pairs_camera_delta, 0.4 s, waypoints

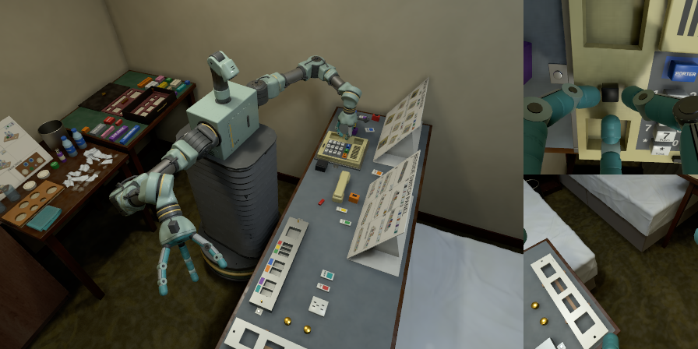R -164 246 815, 41 89 -22, -86 46 24, 142, tips 0 -82 147, 71 41 147, -71 41 147. L 433 -204 1744, 6 70 72, 16 70 -69, 22, tips 0 19 146, 17 -9 147, -16 -9 147. Base. Camera 1182, -6 -70 -71

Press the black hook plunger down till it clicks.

R: thumb thumb_x=+0 thumb_y=+0 thumb_z=+0 middle middle_x=+0 middle_y=+0 middle_z=+0 | L: position x=+0 y=-5 z=-5 grip=+1 thumb thumb_x=+0 thumb_y=+0 thumb_z=+0 index index_x=+0 index_y=+1 index_z=+0 middle middle_x=+0 middle_y=+0 middle_z=+0 | base forward=+0 left=+0 turn_left=+0.0
